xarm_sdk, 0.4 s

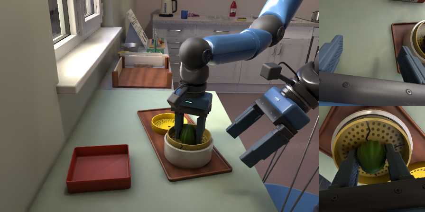R 531 116 776, 0 0 -100, 88 -48 0, 47. L 466 300 862, 67 -4 -74, -7 -100 0, 94. Camera 675 752 1150, -9 -91 -41, -100 9 2
right.set_servo_cartesian([530.6, 116.4, 775.8, 180.0, 0.1, 61.5])
right.set_gripper_position(424)
left.set_servo_cartesian([466.4, 300.0, 861.7, -179.8, -41.9, -4.2])
left.set_gripper_position(850)

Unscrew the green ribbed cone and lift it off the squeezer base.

right.set_servo_cartesian([529.2, 115.1, 768.0, 180.0, 0.1, 70.6])
right.set_gripper_position(335)
left.set_servo_cartesian([467.4, 300.3, 861.3, -179.8, -41.8, -4.2])
